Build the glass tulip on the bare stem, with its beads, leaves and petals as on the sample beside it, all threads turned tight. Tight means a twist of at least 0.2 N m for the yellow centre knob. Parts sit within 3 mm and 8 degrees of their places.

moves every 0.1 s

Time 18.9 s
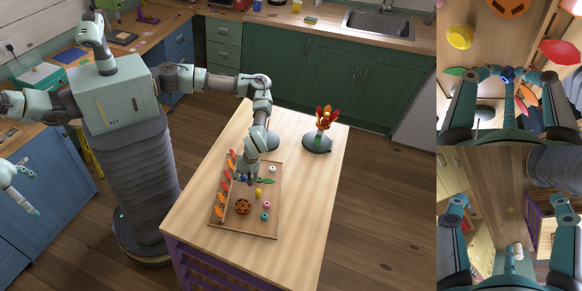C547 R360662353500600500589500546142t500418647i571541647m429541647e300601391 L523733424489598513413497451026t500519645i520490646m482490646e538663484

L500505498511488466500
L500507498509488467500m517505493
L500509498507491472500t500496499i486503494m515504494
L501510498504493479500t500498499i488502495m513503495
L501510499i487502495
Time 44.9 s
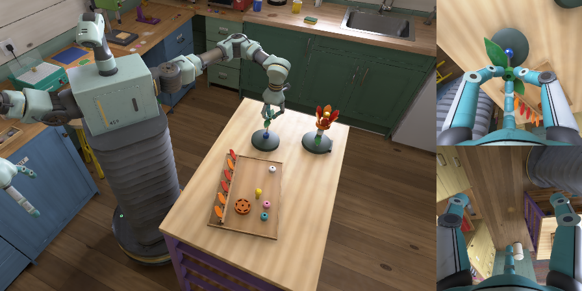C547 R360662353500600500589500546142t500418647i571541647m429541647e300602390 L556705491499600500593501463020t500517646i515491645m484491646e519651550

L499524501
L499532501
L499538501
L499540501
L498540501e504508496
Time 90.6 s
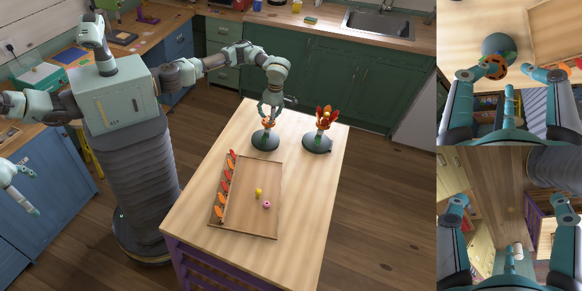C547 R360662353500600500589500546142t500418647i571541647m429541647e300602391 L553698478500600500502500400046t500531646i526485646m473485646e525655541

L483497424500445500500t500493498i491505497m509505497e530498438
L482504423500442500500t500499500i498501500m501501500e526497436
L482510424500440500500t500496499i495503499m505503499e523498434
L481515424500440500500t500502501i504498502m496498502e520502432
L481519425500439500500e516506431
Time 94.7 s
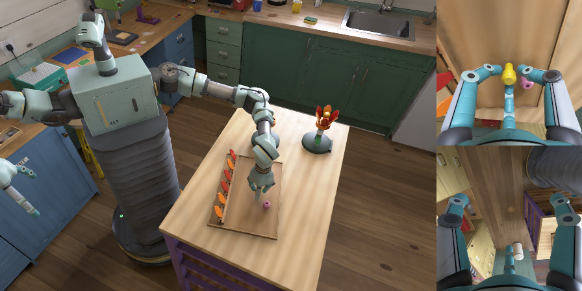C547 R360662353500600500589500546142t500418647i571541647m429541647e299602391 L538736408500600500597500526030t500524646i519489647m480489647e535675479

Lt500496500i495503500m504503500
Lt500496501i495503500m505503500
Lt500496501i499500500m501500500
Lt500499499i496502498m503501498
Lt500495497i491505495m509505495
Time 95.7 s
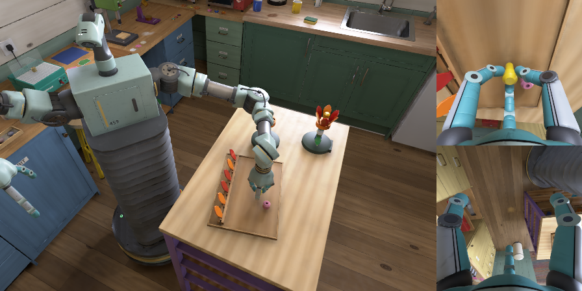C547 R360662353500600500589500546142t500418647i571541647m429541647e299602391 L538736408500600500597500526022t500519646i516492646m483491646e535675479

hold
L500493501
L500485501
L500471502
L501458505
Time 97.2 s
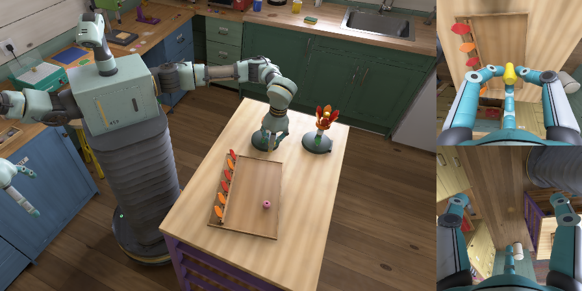C547 R360662353500600500589500546142t500418647i571541647m429541647e300602391 L549688434500600499597500526022t500519646i516492646m483491646e538651499

L514464540
L512471533
L509479525e497488514
L506485517e497488510
Li485506493e498492506
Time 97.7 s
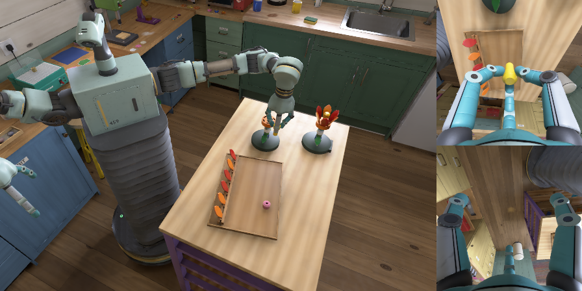C547 R360662353500600500589500546142t500418647i571541647m429541647e300601391 L553678445500600499597500526022t500519646i516492646m483491646e537646508

hold
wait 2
L499498501
hold
B499501500
B493504501
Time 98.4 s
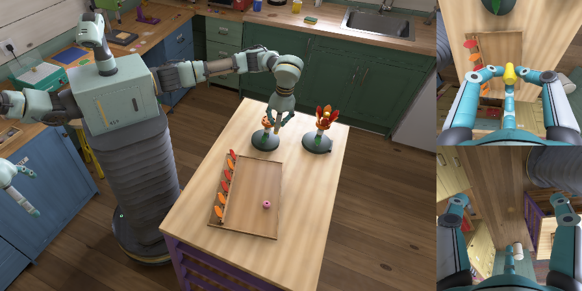C547 R360662353500600500589500546142t500418647i571541647m429541647e300602391 L554678446500600500597500526022t500519646i515491646m483491646e536645509

B481512503
B467520505
B456527506
B450530507
B449531507
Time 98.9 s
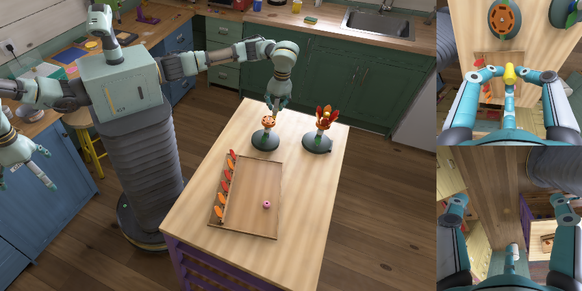C547 R363661377500600500588500548142t500418647i571541647m429541647e301602410 L555678473500600499596500528022t500519646i515491646m483491646e537645533

B454528506
B462523505
B474515504
B488507502
hold
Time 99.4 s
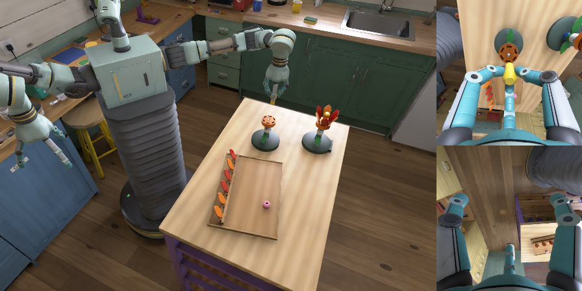C547 R366662393500600500587500549142t500418647i571541647m429541647e305602427 L557678492500600499596500529022t500519646i515491646m483491646e537645553

hold
hold
hold
hold
hold
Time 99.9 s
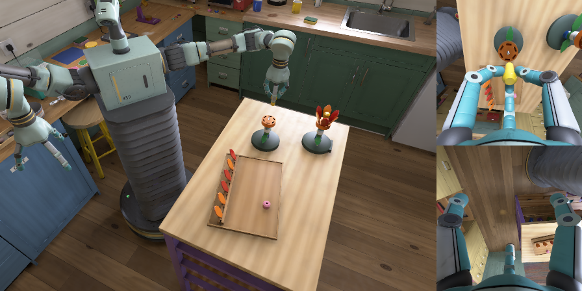C547 R366662391500600500587500549142t500418647i571541647m429541647e304602427 L557678490500600500596500529022t500519646i515491646m483491646e537645553

hold
hold
hold
hold
hold
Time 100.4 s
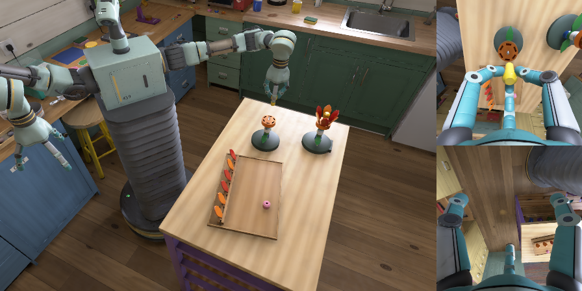C547 R366662391500600500587500549142t500418647i571541647m429541647e305602427 L557678490500600500596500529022t500519646i515491646m483491646e537645553

hold
L498497502500498500500
L498497502500495500500
L498501501500483500500e500498499
L498507502500469500500
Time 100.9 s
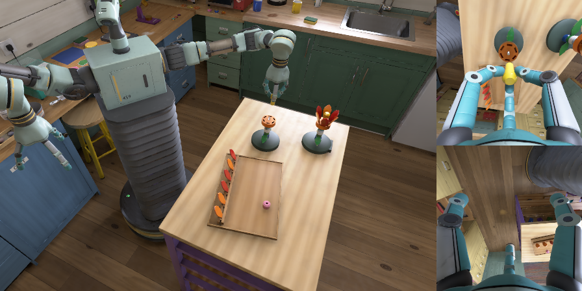C547 R366662392500600500587500549142t500418647i571541647m429541647e305602427 L557678491500600500594500534022t500519646i515491646m483491646e537645553

L498513502500453500500t500490496i486506494
L498517503500442500500
L498519503500434500500
R499499501 L498520503500430500500
L498519502500429500500
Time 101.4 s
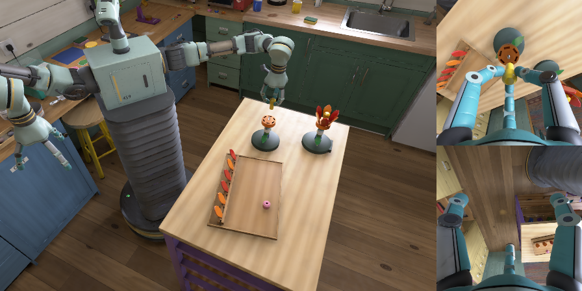C547 R366662392500600500587500549142t500418647i571541647m429541647e305602427 L556685491500600500540500592022t500519646i515491647m483491647e537649555

L498519501500429500500
L499519501500433500500
L499518501500440500500
L499516501500455500500
L499512501500471500500
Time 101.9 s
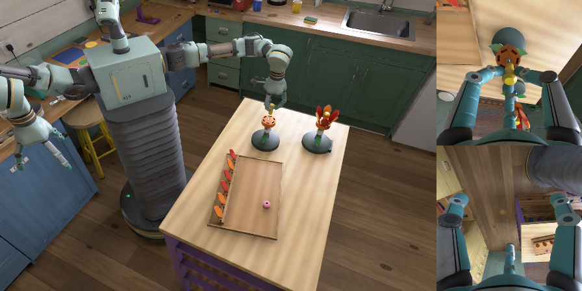C547 R366662392500600500587500549142t500418647i571541647m429541647e305602427 L556693491500600500463500593022t500519646i515491647m483491647e537653556

L498508501500485500500
hold
hold
L499499501500499500500
L499498501
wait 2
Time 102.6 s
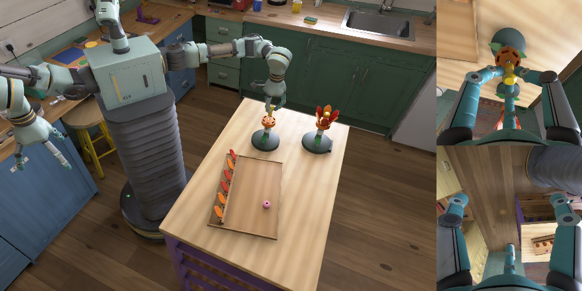C547 R366662392500600500587500549142t500418647i571541647m429541647e305602427 L556694492500600500455500589022t500519646i515491647m483491647e537654557

L498500499499500500500
L498503498498500500500
L498505498
L499507499
L498508500
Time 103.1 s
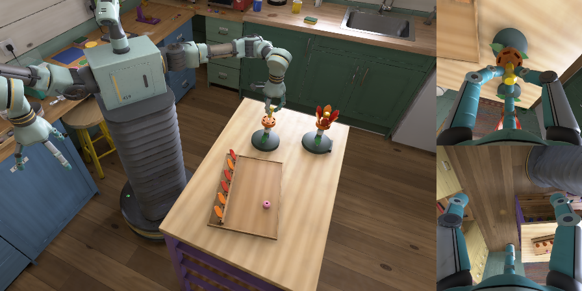C547 R366662392500600500587500549142t500418647i571541647m429541647e305602427 L556696491500600499455501589022t500519646i515491647m483491647e537655557

L499507500
L499505501
hold
hold
hold
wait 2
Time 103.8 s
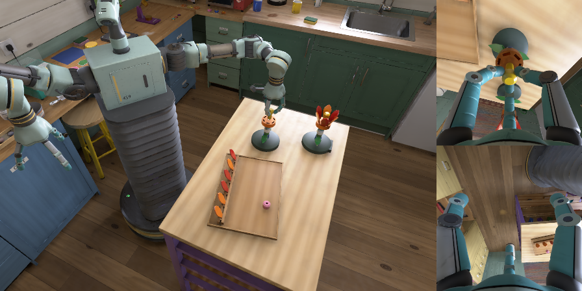C547 R366662392500600500587500549142t500418647i571541647m429541647e305602427 L556698491500600499455501589022t500519646i515491647m483491647e537656558

hold
L498500500500500499500
L498502500
L498502500
L498501500500503499500
L498500501500522499500
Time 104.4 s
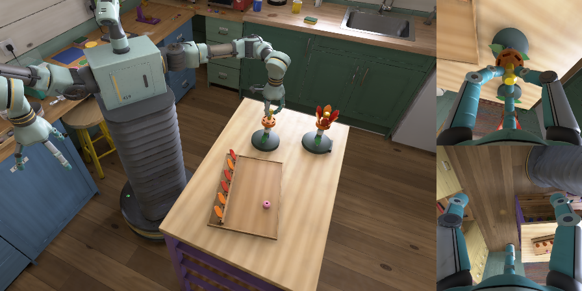C547 R366662392500600500587500549142t500418647i571541647m429541647e305602427 L556699491501600499455501589022t500519646i515491647m483491647e537656558

L498500501500543499500
L499499501500561500500i486507493m515506493
L499499501501570500500
L499499501501574500500
L499500500501575500500
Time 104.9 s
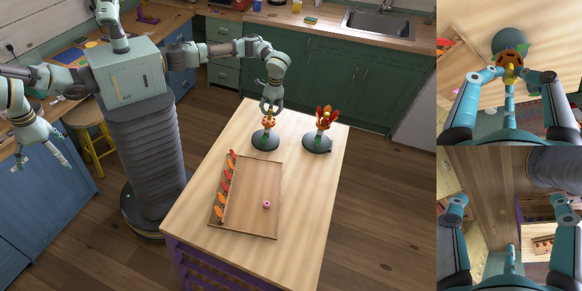C547 R366662392500600500587500549142t500418647i571541647m429541647e305602427 L556699491500600499533501594022t500519646i515491647m482491647e537655558

L499499500500575500500
Re502499499 L499500500500576500500e500494498
L499499500500576500500
L498500500500576500500
L498500500500575499500
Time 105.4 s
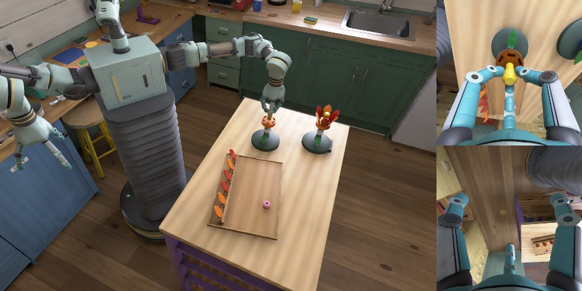C547 R366662392500600500587500549142t500418647i571541647m429541647e305601427 L556699491499600500597501524022t500519646i515491647m483491647e537653558

L498499500500575500500
L498499500500576500500
L498499500501576500500
L498500500500576500500
L498500500500576499500
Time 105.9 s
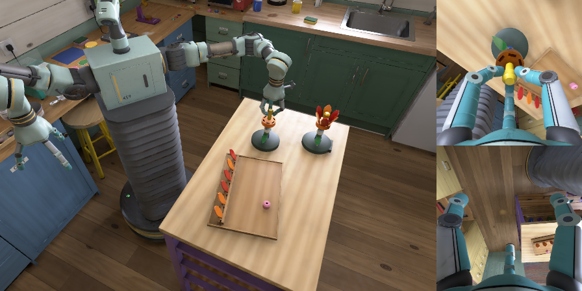C547 R366662392500600500587500549142t500418647i571541647m429541647e305601427 L556699491500600501574501432022t500519646i515491647m483491646e537652557

L498499500500576500500
L498499500500576500500
L498500500501575500500
L497500500500575500500
L497500500500575500500
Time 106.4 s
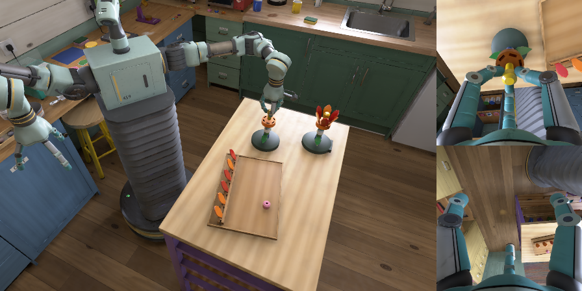C547 R366662392500600500587500549142t500418647i571541647m429541647e305601427 L556699491501600501484501401022t500519646i515491647m483490646e537652557

L497500501500576500500e499494500
L498500501501576500500
L498500501501576500500
L498500501500576500500
L498500501500575500500t500491495i486508493m515506493
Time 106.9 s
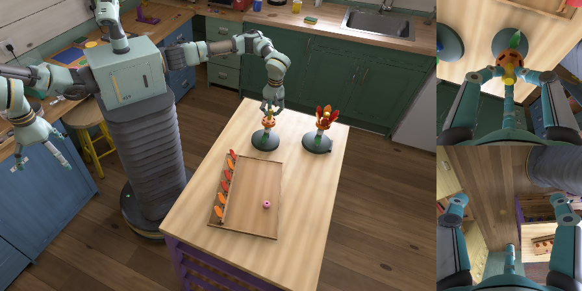C547 R366662391500600500587500549142t500418647i571541647m429541647e305602427 L556699491501600500409501459022t500518646i515490647m483490646e537650558

L498500501500575500500
L498500501500572500500t500493497i490506495m511505495
L498500501500554500500t500498500i496502499m504502499
Lt500501500i500499500m499500500
Lt500502500i502499500m498499500
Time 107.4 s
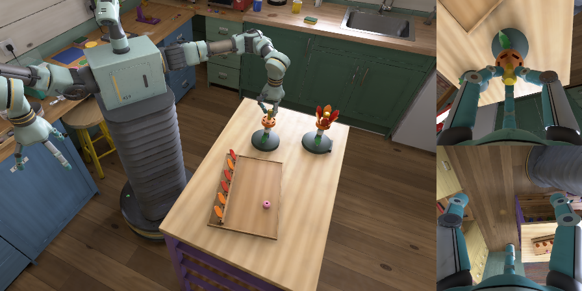C547 R366662392500600500587500549142t500418647i571541647m429541647e305601427 L556699491501600499405502530024t500519646i516490647m482490647e536650559

L499500501500505500500t500503500i503499500m498498500
Lt500504500i504499500m497498500
Lt500503500
Li504498499
L499498501500496500500
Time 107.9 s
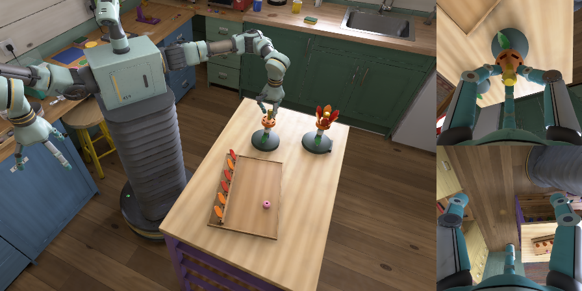C547 R366662392500600500587500549142t500418647i571541647m429541647e305602427 L556700491501600499406501534032t500524646i520488647m478488647e536650559

L499498501500477500500t500501501
L499498501500455500500i501500500
L499498500500436500500
L499498500500427500500
L499498500500423500500
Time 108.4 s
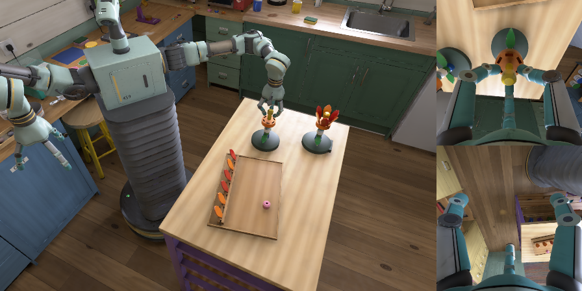C547 R366662392500600500587500549142t500418647i571541647m429541647e305601427 L556700491501600500404501471034t500525647i522487646m478488647e537650558

L499499501500422500500
L499499501499422500500
L499499501499422500500e500500499
L499499501499422500500
L499498501499422500500
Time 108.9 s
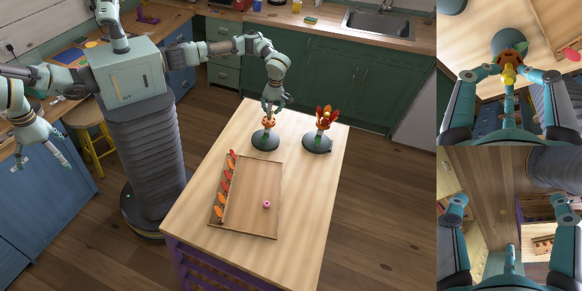C547 R366662392500600500587500549142t500418647i571541647m429541647e305601427 L556700491501600500475500403034t500525647i522487646m478488647e537651558

L499498501500421500500
L499498501500421500500
L499499500500421500500
L499499500499422500500
L499499500499422500500
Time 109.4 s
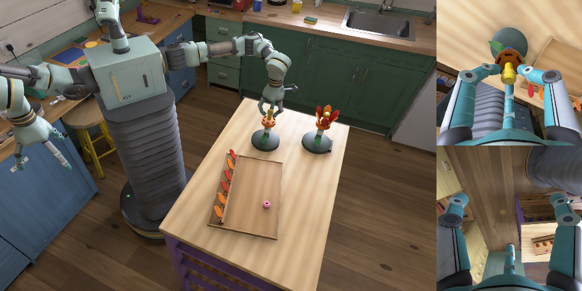C547 R366662391500600500587500549142t500418647i571541647m429541647e305601427 L556700491500600500570500429034t500525647i522487646m478488647e537652558

L499498501500421500500
L498498501500421500500
L498499501500421500500
L498499501500422500500
L499499501500422500500
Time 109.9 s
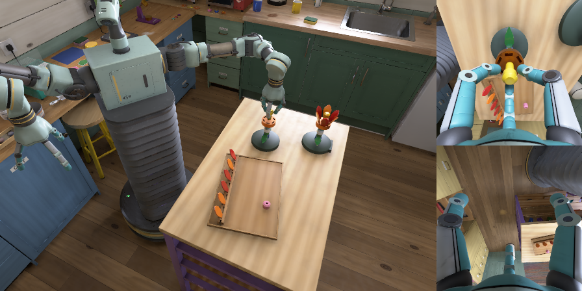C547 R366662392500600500587500549142t500418647i571541647m429541647e305601427 L556700491500600500597500523034t500525647i522487646m478488647e537654558

L499498501500422500500e499500498
L499498500500421500500
L499498500499421499500
L499499500500421500500
L499499501500422500500
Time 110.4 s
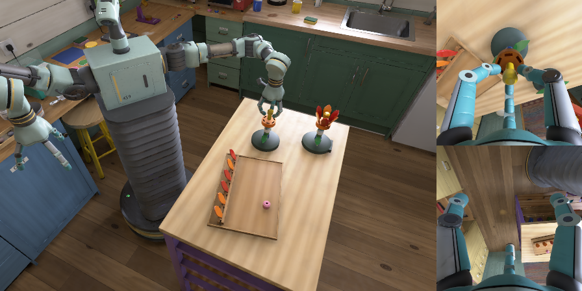C547 R366662392500600500587500549142t500418647i571541647m429541647e305602427 L556700491500600500530500595034t500525647i522487646m478488647e537655558

L499499501500422500500
L499499501500422500500
L499498501499425500500t500495500i497502500m505502500
L499498501499444500500i496502500m505503500
L499498501500466500500t500494500i496502500m505503500
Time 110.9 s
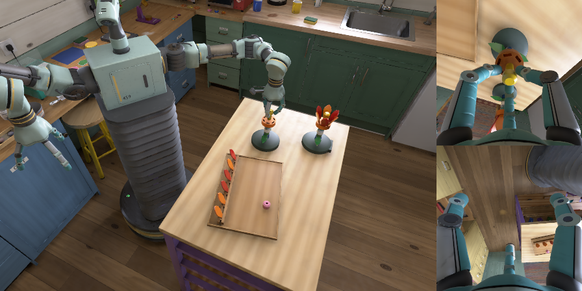C547 R366662392500600500587500549142t500418647i571541647m429541647e305601427 L556700491500600500442501581027t500521647i519489646m481489647e537656557

L499499501500485500500t500494500i496502500m505503500
Lt500500499i496502500m501501499
Lt500501499i496502500
Lt500495498i497502498m506504497
Lt500490497i493504496m511507495
Lt500489496i492505495m513507494
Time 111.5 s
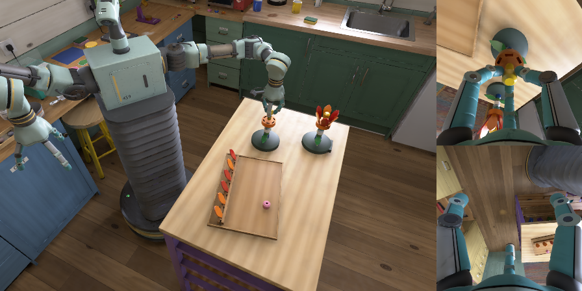C547 R366662391500600500587500549142t500418647i571541647m429541647e305601427 L556700491500600500436500576023t500519647i516491646m483490647e537656557

Lm512507495
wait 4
L498498499
hold
hold
L498498499500523500500t500489496i490506495m513509493
L498498499500546500500t500488495i489506494m515510492
L498498500500566500500t500487495i488507494
